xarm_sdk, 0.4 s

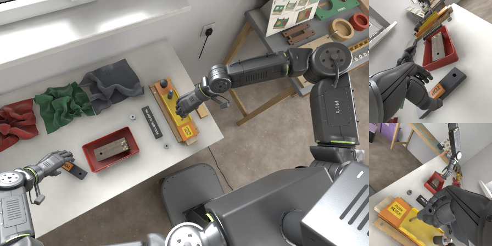R 430 35 161, 1 -2 -100, -14 99 -2, 18, tips 12 24 105, 18 54 105, 3 54 105, -11 49 103, -24 51 92. L 410 533 43, 0 0 -100, -53 85 0, 48, tips 13 -9 104, 18 -69 105, 3 -70 105, -10 -70 102, -23 -72 92. Base. Camera 244 231 866, 20 -23 -95, -36 -92 15
right.set_servo_cartesian([429.8, 35.1, 161.0, -179.0, 0.3, -172.2])
right.set_gripper_position(185)
right.move_thumb(11.8, 24.4, 104.5)
right.move_index(17.7, 54.5, 105.1)
right.move_middle(3.2, 54.5, 105.2)
right.move_ring(-10.7, 49.3, 102.6)
right.move_little(-23.6, 50.8, 92.1)
left.set_servo_cartesian([409.5, 532.7, 43.2, 179.9, -0.1, -148.1])
left.set_gripper_position(510)
left.move_thumb(13.1, -8.5, 104.1)
left.move_index(17.9, -69.2, 105.2)
left.move_middle(3.0, -69.8, 104.7)
left.move_ring(-10.5, -70.2, 102.2)
left.move_little(-23.4, -71.7, 91.9)
base.move(0.0, 0.0, 0.0)

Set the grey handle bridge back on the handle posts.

right.set_servo_cartesian([433.0, 33.8, 158.8, -179.0, 0.3, -172.2])
right.set_gripper_position(21)
right.move_thumb(12.5, 32.7, 102.7)
right.move_index(17.4, 49.7, 103.7)
right.move_middle(3.6, 51.4, 104.2)
right.move_ring(-10.8, 49.3, 102.6)
left.set_servo_cartesian([409.4, 532.7, 43.3, 179.9, -0.1, -148.1])
left.move_thumb(13.2, -8.6, 104.1)
left.move_ring(-10.4, -70.3, 102.2)
left.move_little(-23.5, -71.7, 91.9)
base.move(0.1, 0.0, 0.0)
